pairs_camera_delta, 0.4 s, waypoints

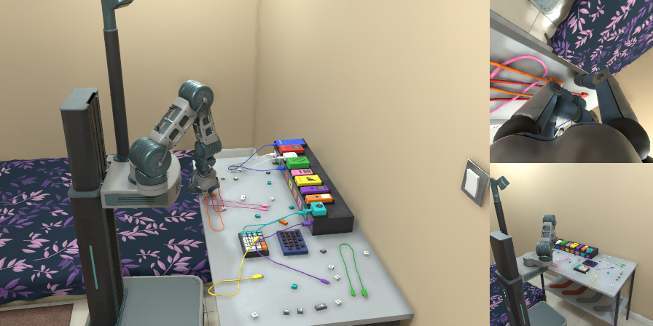R -173 116 2146, -6 51 86, -8 -86 50, 0, tips 0 21 128, 20 0 158, 0 -19 96, -20 0 158. Base. Camera 1115, 2 -89 -46

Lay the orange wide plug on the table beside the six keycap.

position x=+9 y=+10 z=-13 thumb thumb_x=+0 thumb_y=+6 thumb_z=-7 index index_x=+0 index_y=+0 index_z=+0 middle middle_x=+0 middle_y=-5 middle_z=+2 ring ring_x=+0 ring_y=+0 ring_z=+0 | base forward=+0 left=+0 turn_left=+0.0
